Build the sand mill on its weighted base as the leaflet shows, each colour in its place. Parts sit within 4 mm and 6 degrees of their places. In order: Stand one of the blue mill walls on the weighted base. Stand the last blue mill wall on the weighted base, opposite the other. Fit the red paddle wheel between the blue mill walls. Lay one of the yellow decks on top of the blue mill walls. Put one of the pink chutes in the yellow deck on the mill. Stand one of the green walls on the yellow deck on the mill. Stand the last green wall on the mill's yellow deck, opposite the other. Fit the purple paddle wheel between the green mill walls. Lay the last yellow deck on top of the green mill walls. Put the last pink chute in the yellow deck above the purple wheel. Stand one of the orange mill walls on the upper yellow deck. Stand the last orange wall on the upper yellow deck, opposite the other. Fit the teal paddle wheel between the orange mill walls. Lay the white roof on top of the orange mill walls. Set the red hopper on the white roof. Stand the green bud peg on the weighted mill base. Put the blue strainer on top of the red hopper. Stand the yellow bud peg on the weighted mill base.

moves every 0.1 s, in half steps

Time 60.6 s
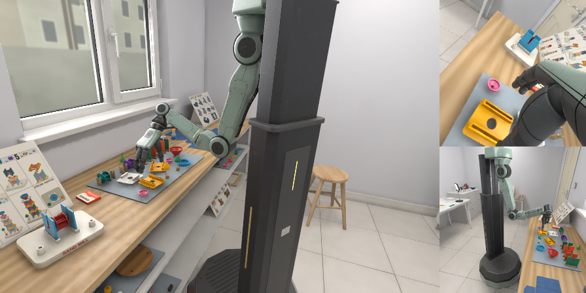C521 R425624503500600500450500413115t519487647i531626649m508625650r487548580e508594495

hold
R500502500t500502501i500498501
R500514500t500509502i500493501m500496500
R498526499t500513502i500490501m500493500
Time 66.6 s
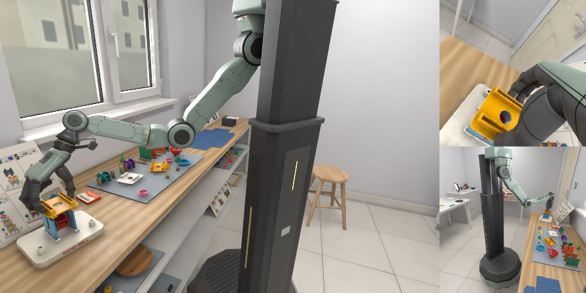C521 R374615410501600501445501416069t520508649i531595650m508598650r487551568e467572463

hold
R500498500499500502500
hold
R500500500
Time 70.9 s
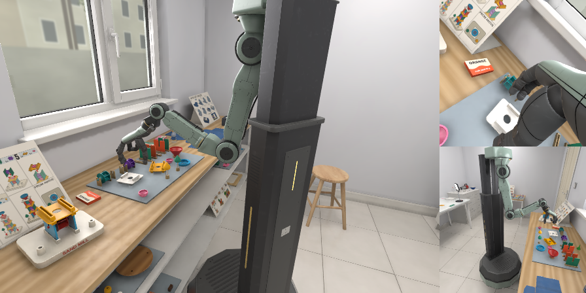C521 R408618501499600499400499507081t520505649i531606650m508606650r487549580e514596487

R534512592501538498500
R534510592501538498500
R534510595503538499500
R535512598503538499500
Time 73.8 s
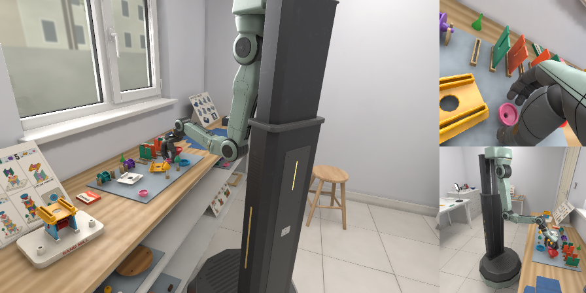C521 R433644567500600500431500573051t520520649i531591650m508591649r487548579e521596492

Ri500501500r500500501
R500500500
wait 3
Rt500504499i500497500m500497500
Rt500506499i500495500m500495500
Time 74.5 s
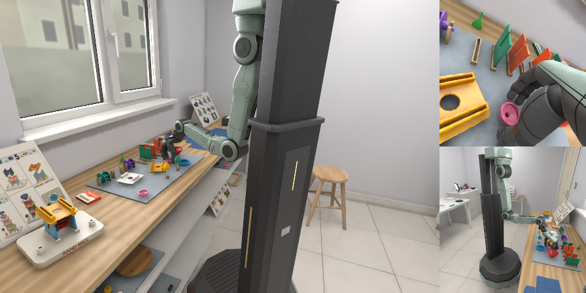C521 R433645567500600500431500573051t520521649i531591650m508591650r487548580e521596492

Rm500495500
Rt500504500i500496500m500495500
Rt500503500i500496500m500495500
Ri500496500m500495500
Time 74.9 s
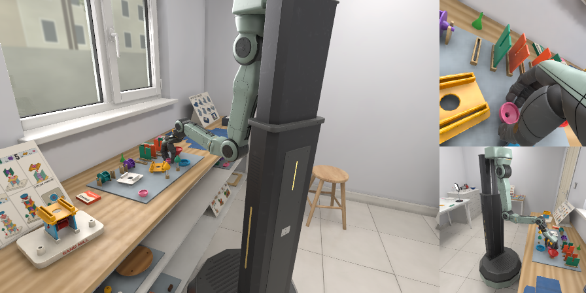C521 R433645567500600500431500573039t520526648i531585650m508585650r487548580e521596492

Rt500503500i500496500m500495500
Rt500503500i500496500m500495500
Rt500503500i500496500m500495500
Rt499498500i500496500m500501500
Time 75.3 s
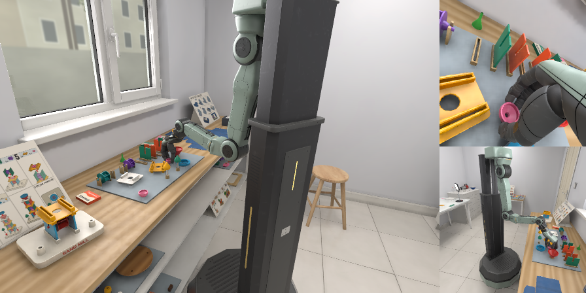C521 R433644567500600500431500573034t520527649i531581650m508580650r487548580e521596492

Rt500503500i499500500m500499499
Rt500507499i499499500m500497499r500500497
R500494500m500497499r500500496
R501480498t500505499
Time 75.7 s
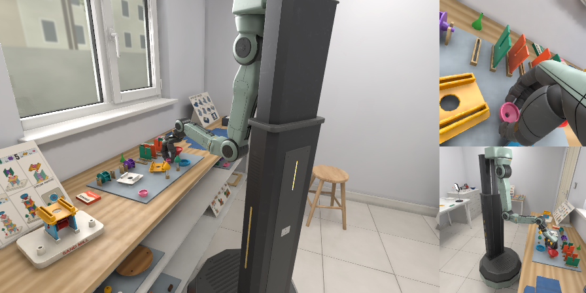C521 R433643567500600500431500573034t520528649i530582650m508581650r487548577e521596492

R498462485m500497499r500500496
R495448462
R491448437500498500500t500505499i500497499r500501497
R485454416t500506499m500496499r500501498
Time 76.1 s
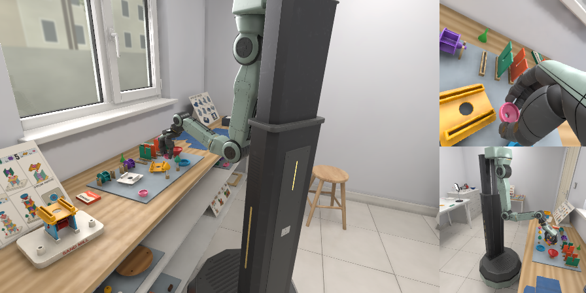C521 R431633556500600501431499572034t520528648i531581650m508581650r487549573e523596489

R480462404498496499500r500501498
R479470399498496499500r500501498
R474476399498496499500r500501498
R473478398498494499500r500501498
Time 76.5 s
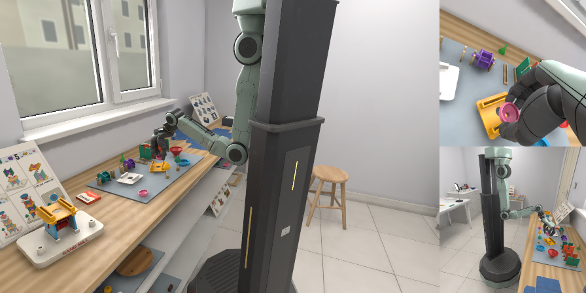C521 R426626534500600501429499570033t520528648i531581650m508580650r487550570e526597485

R473480398497494501500
R470482398497496501500
R468482397498494499500
R468484397498494499500
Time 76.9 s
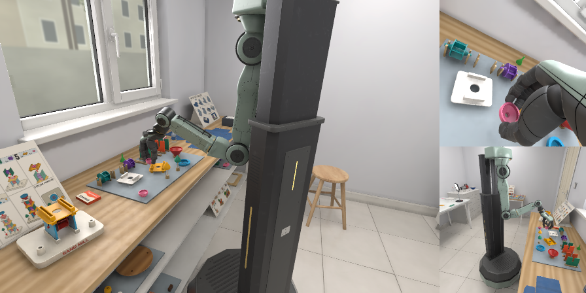C521 R420622512500600501426499568033t520528648i531581650m508580650r487551569e525597484

R468486397497494501500
R465484398497494501500
R463484399498494499500
R462486400498494499500
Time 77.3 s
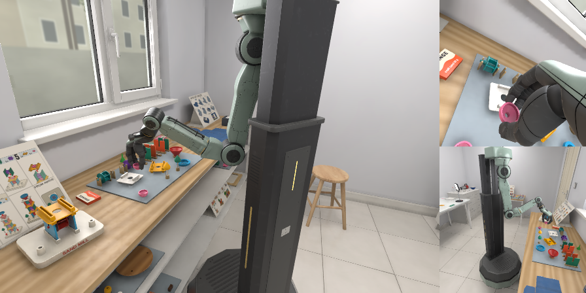C521 R412619489500600501424499565033t520528648i531581650m508580650r487551569e518596482

R462488400498494499500
R462486400497494501500
R462486400497494501500
R461488402498494499500
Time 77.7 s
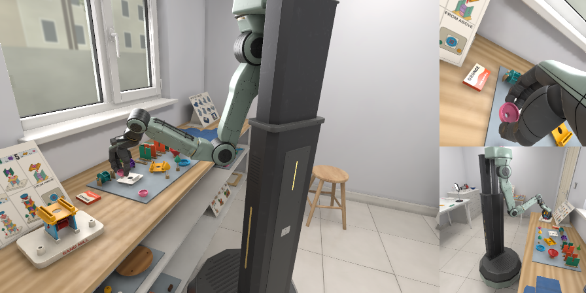C521 R404616467500600501421500561033t520528648i531581650m508580650r487551569e507594476

R458488403500494500500
R458486403497494501500
R455488403497496501500
R454488405500496500500
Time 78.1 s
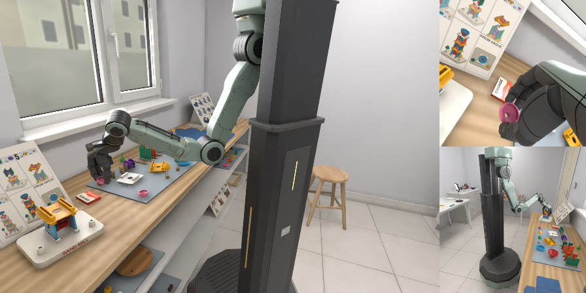C521 R394613446500600501419500559033t520528648i531581650m508580650r487551569e495589467

R454488405500494500500
R452490404
R451492406497496501500
R450492408
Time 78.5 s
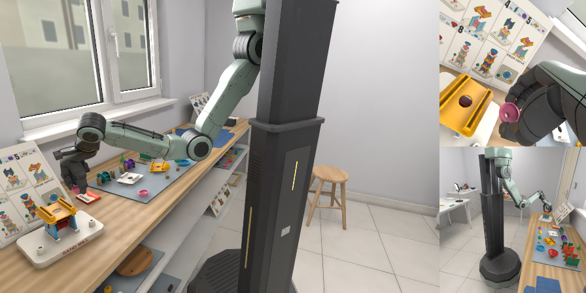C521 R383612425501600501417501556033t520528648i531581650m508580650r487551569e482580455

R451494415499496502500
R456500429
R469508451
R484516476
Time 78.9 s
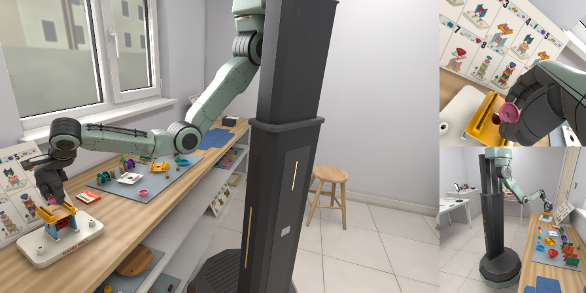C521 R375612411501600501416500555033t520528648i531581650m508580650r487551569e473569444

R494518494
hold
hold
hold
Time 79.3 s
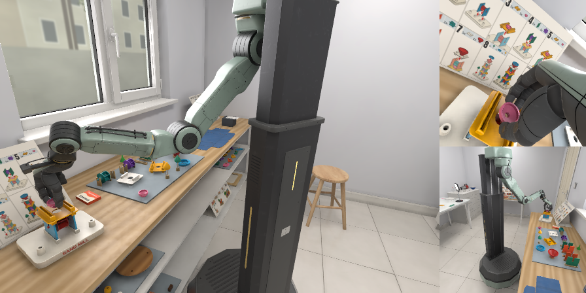C521 R374614410500600501416500555033t520528648i531581650m508580650r487551569e473569444

R502500501499500502500
Rt501507499
R500500500
R500502500
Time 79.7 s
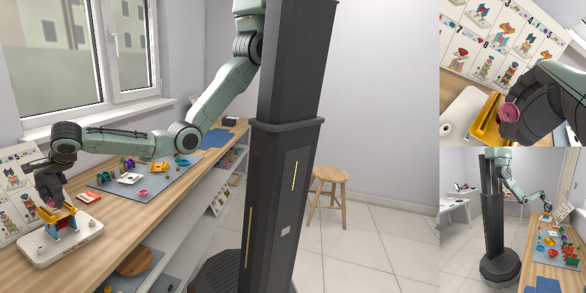C521 R374614410500600500416500555033t520528649i531581650m508580650r487551569e473570445

R501508498501500498500
R501518498
R500524500
R502524501502500501500
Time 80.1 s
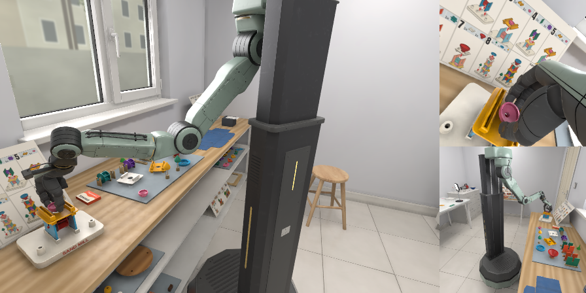C521 R374619410501600501416500555033t520528649i531581650m508580650r487551569e473570444

R502516501
hold
R500502500
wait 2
Rt500505499m500497499
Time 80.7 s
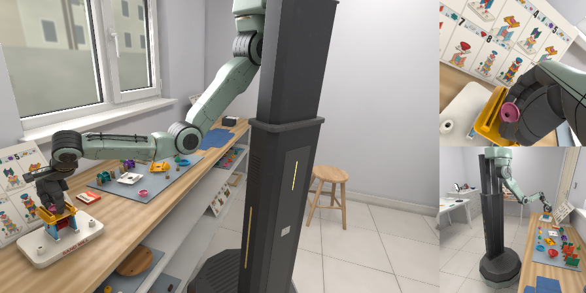C521 R374620410500600501416499555033t520528649i531581650m508580650r487551569e474570444

R499500502t500502500i500499500m500499500
R500498500t500499500i500501500m500501500
R500498500
Rt500499500i500501500m500501500
R500496500t500499500i500501500m500501500
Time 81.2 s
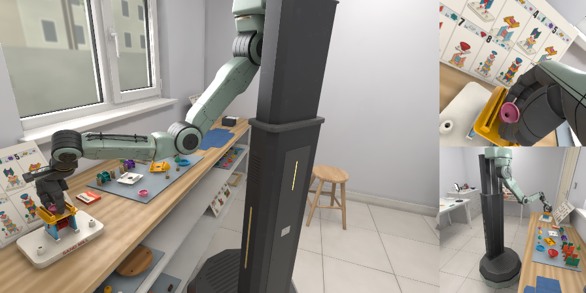C521 R374620410500600501416499555036t520526649i531583650m508582650r487551569e474570444

R502484501t500497500i500503500m500503500
R501470503t500495500i500507500m500508500r500499503
R502466508r500499506
R504470521t500498500r500498507
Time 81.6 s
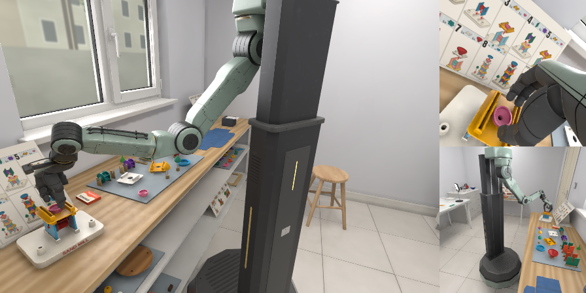C521 R375614412500600501416499555048t520522649i531589650m508589650r487550574e474570445

R508480549500502500500r500499506
R515488576500506500500t500501500r500499504
R520494596500510500500r500500503
R520494603500514500500
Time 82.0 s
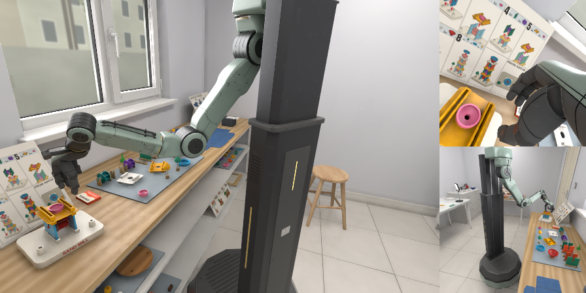C521 R378611429499600501420499559048t520523649i531590650m508590650r487549579e478576453

R519498605503516499500r500500501
R519500605503518499500
R519500605503520499500
R519498605502522501500
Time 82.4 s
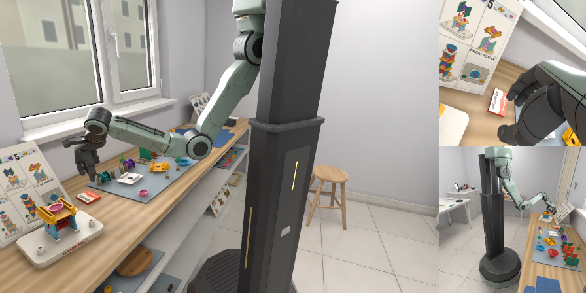C521 R383611452499600502429498570048t520523649i531590650m508590650r487548580e483582462

R521500606502522501500
R521502606503522499500
R519500605503524499500
R517500604502524501500
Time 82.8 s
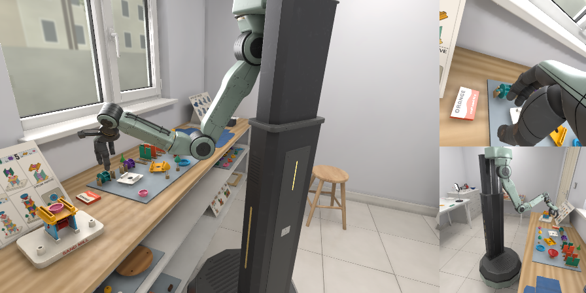C521 R387611476499600502442498581048t520523649i531590650m508590650r487548580e486586471

R519502605503524502500
R521502606504526500500
R520500603503526499500
R520502603503526499500
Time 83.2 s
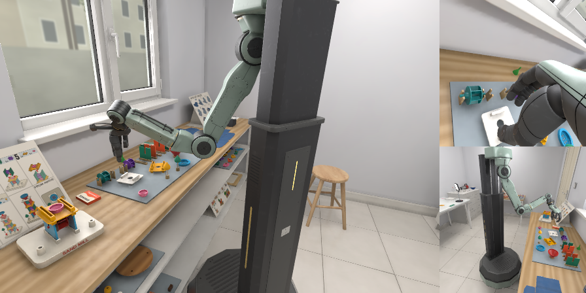C521 R392611499499600503459496591048t520523649i531590650m508590650r487548580e488587478

R519502605504526500500
R519502605503526502500
R519502605503526502500
R519502605503526499500
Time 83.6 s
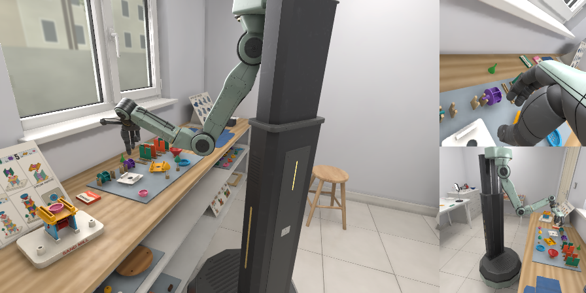C521 R396611522499600505478495597048t520523649i531590650m508590650r487548580e488587485

R519502605503526499500
R518502602504526500500
R518502602504526500500
R519502605504524500500
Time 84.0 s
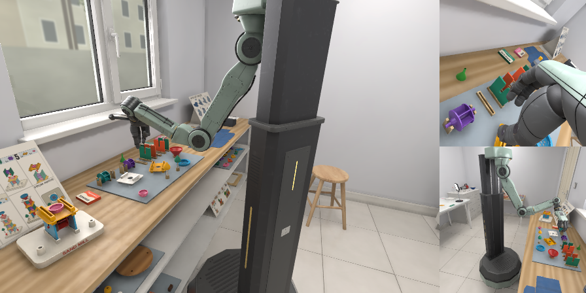C521 R400612545500600507497493600048t520523649i531590650m508590650r487548580e485585492

R519502605503524499500
R519502605503524499500
R519502605504524500500
R517502604503522502500
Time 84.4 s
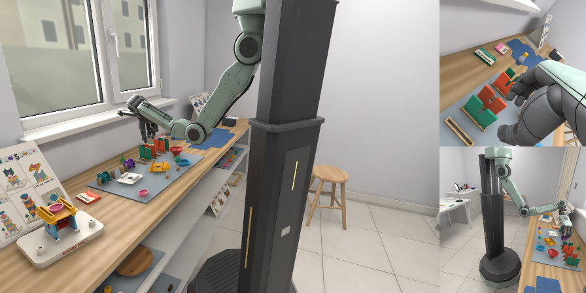C521 R405613569502600508516492598048t520523649i531590650m508590650r487548580e481582502

R517504604502520501500
R520506603503520499500
R519506605504518500500
R517506604504518500500
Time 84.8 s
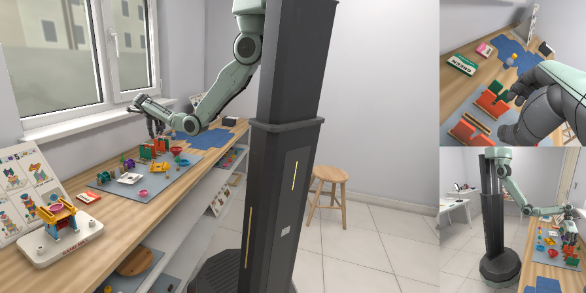C521 R409614592503600509530491595048t520523649i531590650m508590650r487548580e477576513

R517506604503516499500
R518510599502512501500
R515514584502508501500
R511518563
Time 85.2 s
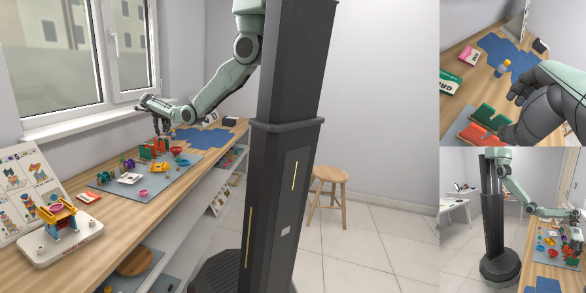C521 R413617612505600508538490592048t520523649i531590650m508590650r487548580e472567525

R503522534
R498526511
R497518501502498501500
hold
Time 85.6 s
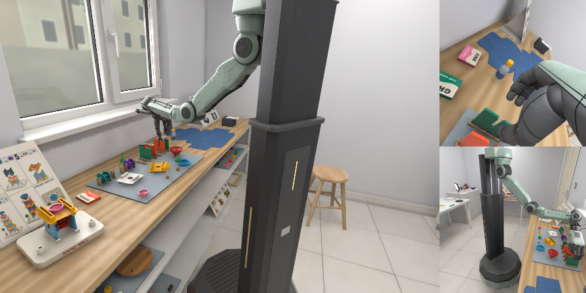C521 R413621615504599509538490592048t520523649i531590650m508590650r487548580e472565528

hold
R499502497t500502500i500498500m500498500
R499506497t500505500i500495500m500494500
R499508497t500508500i500491500m500491500
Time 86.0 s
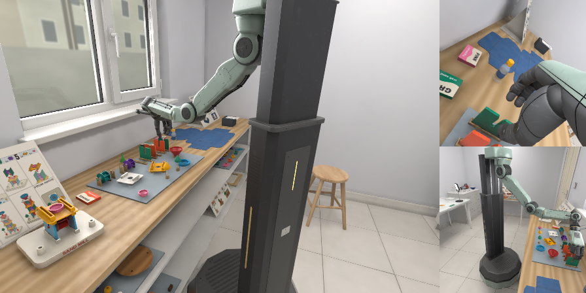C521 R413622615504599509538490592041t520526649i531586650m508586650r487548580e472565528

R498508499t499510500i500490500m500489500
R498506499t499511500i500489500m500489500
R500506500t500509500i500495500m500494500
R501514498t500503500i500495500m500496500
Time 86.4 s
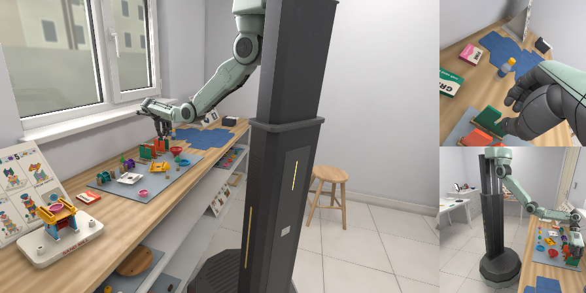C521 R413624615504599509537490592018t519538649i531576650m508575650r487548580e472565528

R501522498t500499500i500499500
R500524500t500503499i499496499m500496499r500500499
R499524502t500501500i500499500m500499500r500499500
R500524500t500502499i500499499m500499499r500500499
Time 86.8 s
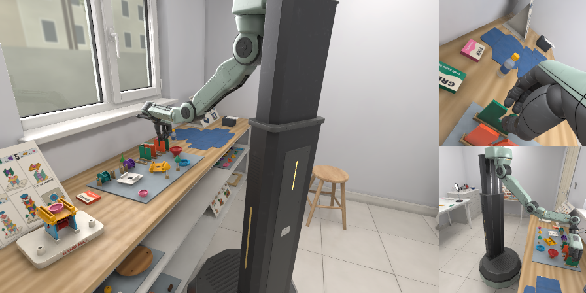C521 R413630615504599509538490592014t520539648i531573650m508572650r487548579e472564528

R500522500t500505499i500497500m500498499r500500498
R500512500t500500501i500501500m500501500r500500501
Rt500499501i500501501r500500501
hold
hold
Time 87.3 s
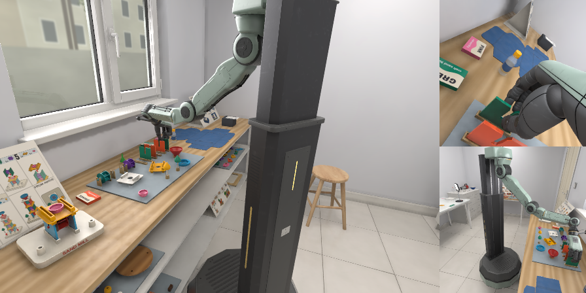C521 R413632615504599509538490592015t519539649i531573650m508573650r487548580e471564528

Rt500504500i500496500m500497500
Rt500506500i500494500m500495500
Ri500494500
Rt500505500i500494500m500495500
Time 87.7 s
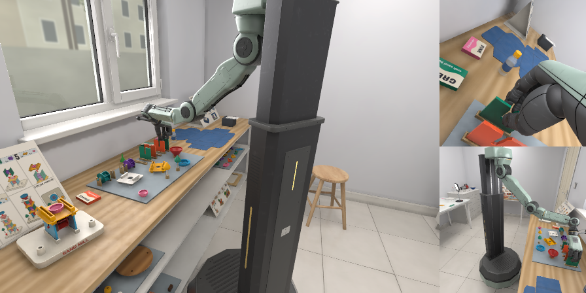C521 R413632615504599509537490592004t520544649i531568650m508569650r487548580e471564528

Rt500505500i500493500m500495500
Rt500505500m500495500
Rt500503499i499497499m500499500
Rt501509496i498495497m499498498r500500498
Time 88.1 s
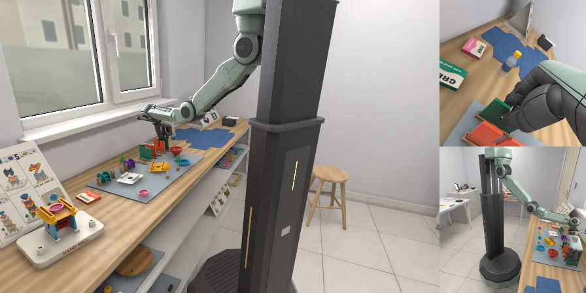C521 R413632615504599509538490592001t520545650i531565651m509566650r487548580e471564528

Rt501514495i498493497m499496497r500500496
Rt501516495i498492497m499494497
R500492500r500500496
R500478500t501514495r500500497
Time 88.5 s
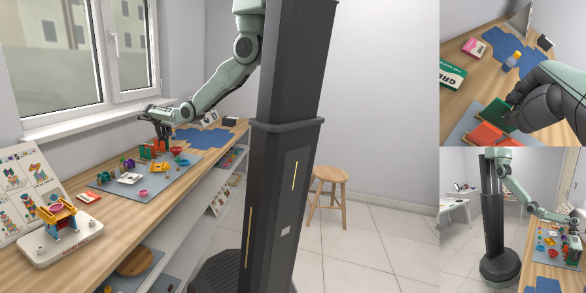C521 R413631615504599509538490592000t519547649i531565651m508565650r487548575e471564528

R501460498r500500497
R500442496r500501497
R499432486500496500500
R499428474500490500500r500501497
